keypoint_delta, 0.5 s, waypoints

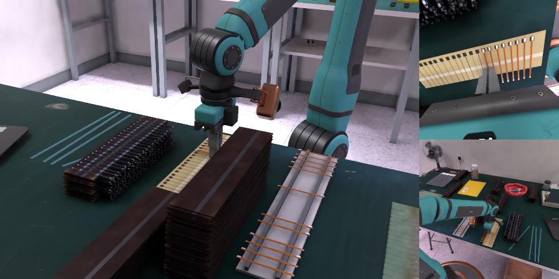R 18 454 805, 0 100 0, 43 0 90, 2. Camera 470, 1 47 88, 100 -1 0

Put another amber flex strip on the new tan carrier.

R500500500497501493503501508
